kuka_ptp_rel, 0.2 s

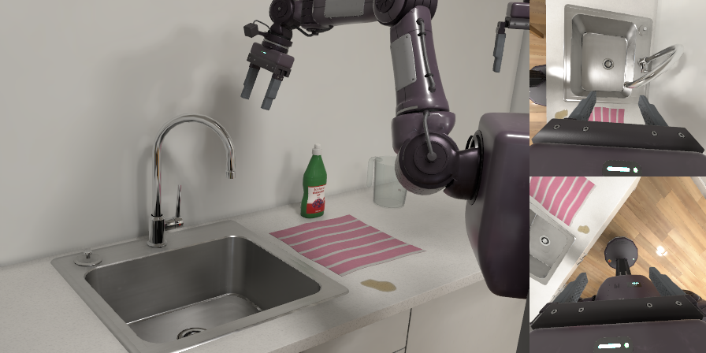R joints 164 8 -126 81 73 108 -55, 307 29 1456, 0 0 -100, 0 -100 0, 110. L joints 154 9 144 75 -29 72 71, 450 584 1325, -12 28 -95, 72 69 11, 75. Torso joints 812. Camera -983 362 1607, 94 13 -31, 15 -99 5

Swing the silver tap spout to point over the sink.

R: PTP_REL {A1 -0.02, A2 0.01, A3 0.12, A4 -0.05, A5 -0.18, A6 0.06, A7 -0.06}
L: PTP_REL {A1 -3.41, A2 -0.44, A3 -3.83, A4 -0.17, A5 11.50, A6 -3.16, A7 1.21}
